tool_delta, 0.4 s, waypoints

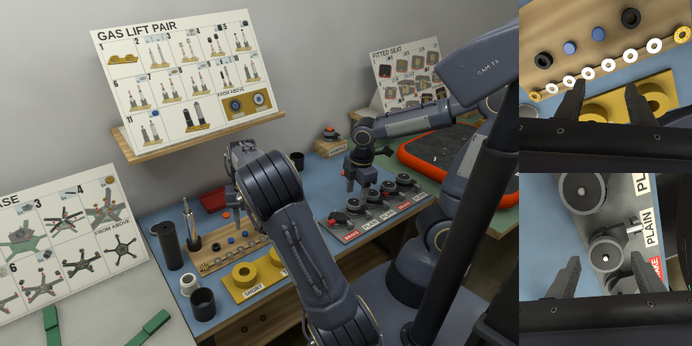R 278 662 826, 0 100 0, 34 0 -94, 61. L -59 652 699, 1 100 -9, 100 0 5, 48. Base. Camera 1507, -2 56 83, 100 4 0

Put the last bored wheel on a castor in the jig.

R569508484500500462500 L519441535511468545517 B500500500
